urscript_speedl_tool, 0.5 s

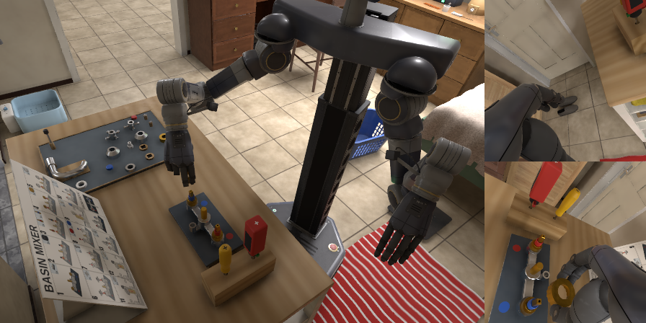R -127 674 633, 0 100 1, 20 1 -98, 32, tips 15 22 124, 24 69 126, 6 70 125, -10 43 56, -22 42 51. L 392 677 442, 0 100 0, 62 0 78, 96, tips 15 12 123, 21 -106 124, 4 -106 125, -13 -107 122, -28 -104 102. Base. Camera 1693, 3 70 72, 100 -4 0

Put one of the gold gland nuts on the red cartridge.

speedl(in_tool([0.100, 0.208, -0.001, 0.00, -0.01, -0.63]), a=5) # right
rq_move(208) # right
set_thumb([0.000, 0.000, 0.000]) # right
set_index([0.000, 0.000, 0.000]) # right
set_middle([0.000, 0.000, 0.000]) # right
set_ring([0.000, 0.000, 0.000]) # right
set_little([0.000, 0.000, 0.000]) # right
speedl(in_tool([-0.001, 0.000, 0.000, 0.00, 0.00, 0.00]), a=5) # left
rq_move(0) # left
set_thumb([0.000, 0.000, 0.000]) # left
set_index([0.000, 0.000, 0.000]) # left
set_middle([0.000, 0.000, 0.000]) # left
set_ring([0.000, 0.000, 0.000]) # left
set_little([0.000, 0.000, 0.000]) # left
set_base([0.000, 0.000, 0.000])
